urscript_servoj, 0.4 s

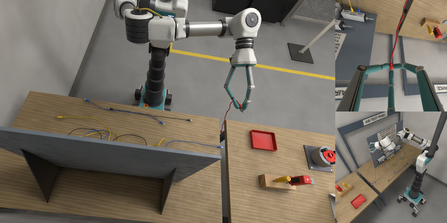R joints 114 -15 -83 90 59 -93 32, 550 342 1389, 79 18 -59, 10 91 41, 13, tips 0 -11 200, 9 7 198, -14 8 200. Torso joints 452. Base. Camera 911 23 1964, -45 7 -89, -10 99 13
servoj([1.9901, -0.2659, -1.4471, 1.5640, 1.0257, -1.6274, 0.5598])
rq_move(236)
set_thumb([0.000, -0.011, 0.200])
set_index([0.009, 0.007, 0.198])
set_middle([-0.014, 0.008, 0.200])
set_torso([0.452])
set_base([0.000, 0.000, 0.0000])

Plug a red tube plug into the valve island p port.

rq_move(255)
set_thumb([0.000, -0.004, 0.198])
set_index([0.002, -0.004, 0.194])
set_base([0.000, 0.000, -0.0001])
